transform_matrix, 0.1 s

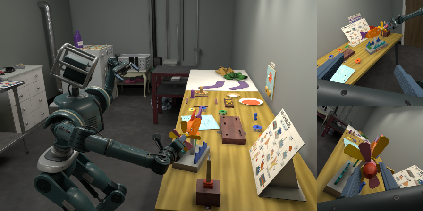R 591 -263 179, 30 95 0, 62 -19 76, 40. L 253 327 341, 69 -67 -27, -71 -55 -44, 110. Base. Camera 642 -1354 709, -12 94 -32, 99 12 -3
right matrix: -0.722 0.624 0.299 0.591 0.229 -0.192 0.954 -0.263 0.653 0.757 -0.004 0.179; gripper: 0.040
left matrix: -0.144 -0.714 0.685 0.253 -0.495 -0.548 -0.674 0.327 0.857 -0.436 -0.274 0.341; gripper: 0.110
base: 0.000 0.000 0.000

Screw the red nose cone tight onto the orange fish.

right matrix: -0.723 0.623 0.300 0.591 0.230 -0.193 0.954 -0.264 0.652 0.758 -0.004 0.179
